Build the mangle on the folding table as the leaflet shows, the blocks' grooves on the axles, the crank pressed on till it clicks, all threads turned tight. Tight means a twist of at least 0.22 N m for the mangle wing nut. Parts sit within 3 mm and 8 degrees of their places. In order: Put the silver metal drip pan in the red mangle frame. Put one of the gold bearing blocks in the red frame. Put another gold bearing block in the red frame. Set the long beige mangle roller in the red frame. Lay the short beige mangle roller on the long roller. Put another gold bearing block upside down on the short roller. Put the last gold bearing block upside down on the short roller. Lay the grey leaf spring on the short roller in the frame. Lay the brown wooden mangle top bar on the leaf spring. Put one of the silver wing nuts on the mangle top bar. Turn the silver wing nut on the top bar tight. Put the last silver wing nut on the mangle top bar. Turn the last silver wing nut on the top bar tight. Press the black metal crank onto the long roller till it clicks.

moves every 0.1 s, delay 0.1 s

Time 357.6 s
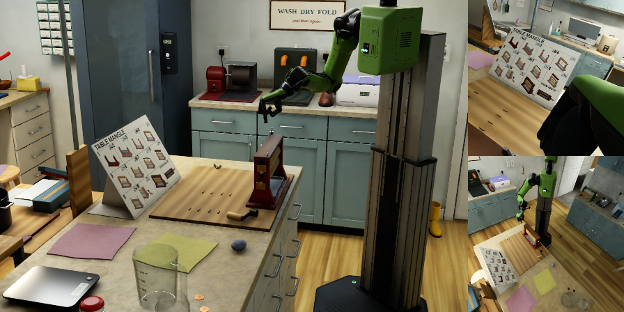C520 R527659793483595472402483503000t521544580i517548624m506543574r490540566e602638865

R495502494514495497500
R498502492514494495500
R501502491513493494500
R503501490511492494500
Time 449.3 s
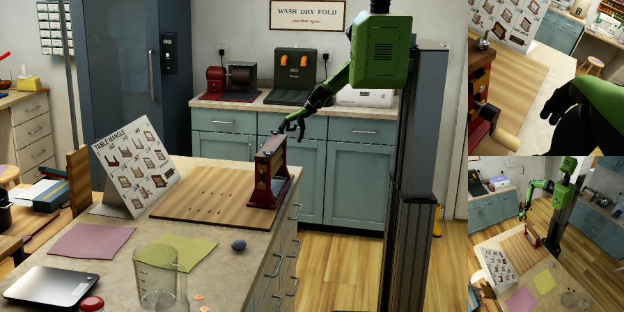C520 R556683814491598483404496528050t515514624i524579625m507579625r490540566e639595841

R502491501507502495500
R503491501507502496500
R503491501506502496500
R502492501505501497500
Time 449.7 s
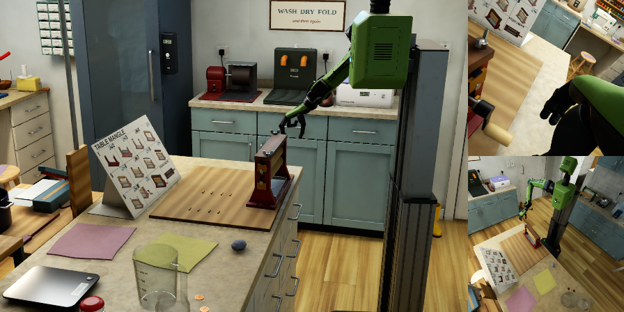C520 R558680815497600493405499531050t515514624i524579625m507579625r490540566e635590843

hold
hold
hold
hold
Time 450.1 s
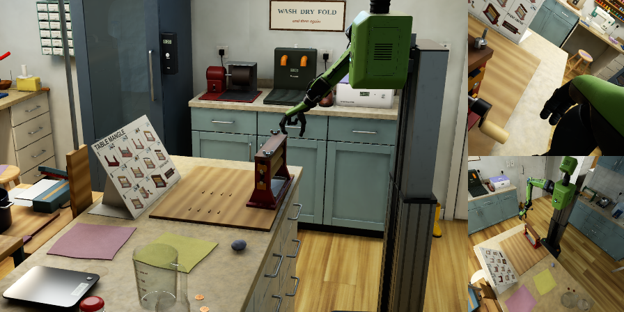C520 R558679815498600495405500531050t515514624i524579625m507579625r490540566e634589844

hold
hold
hold
hold
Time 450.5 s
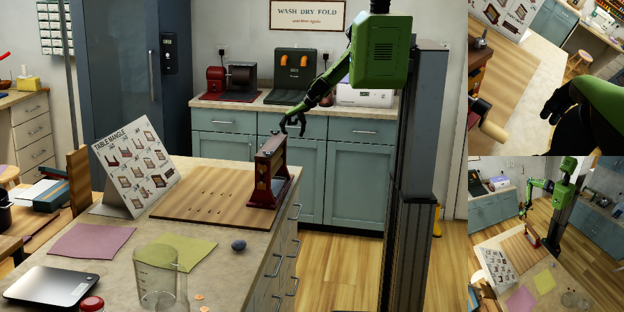C520 R558679815498600495405500531050t515514624i524579625m507579625r490540566e634589844

hold
hold
hold
hold
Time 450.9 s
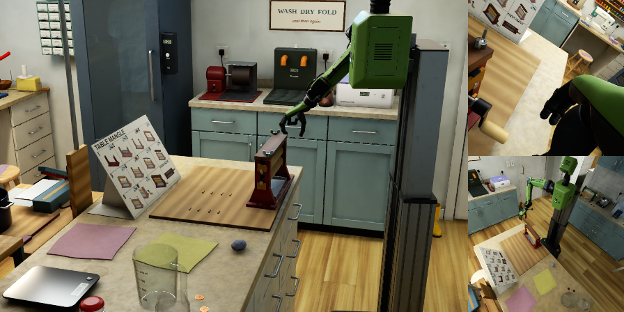C520 R558679815498600495405500531050t515514624i524579625m507579625r490540566e634589844

done
